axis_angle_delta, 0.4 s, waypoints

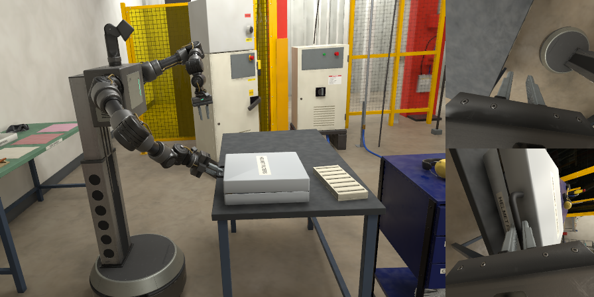R 552 -288 83, 82 21 -53, 54 0 84, 12. L 461 159 242, 8 0 -100, -96 -26 -8, 28. Base. Camera 658 -1725 662, -5 95 -31, 100 4 -6

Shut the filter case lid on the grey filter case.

right position: -0.2 0.0 -0.8; gripper: 0.9
left position: 0.0 0.0 0.0
base: 0.0 0.0 0.0
